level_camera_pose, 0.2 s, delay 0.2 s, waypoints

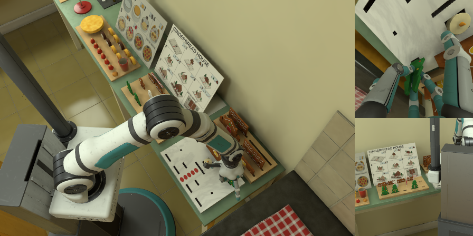R 153 1296 447, 6 99 -9, 84 0 54, 4, tips 0 -10 146, 90 -29 145, 6 8 147, -6 8 146, -89 -29 145. Base. Camera 1370, -5 86 50, 100 6 0
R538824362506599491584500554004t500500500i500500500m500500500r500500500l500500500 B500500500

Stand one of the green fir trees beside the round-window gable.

R538825362506599492584500554000t500511493i501500500m493491493r507492495 B501500500
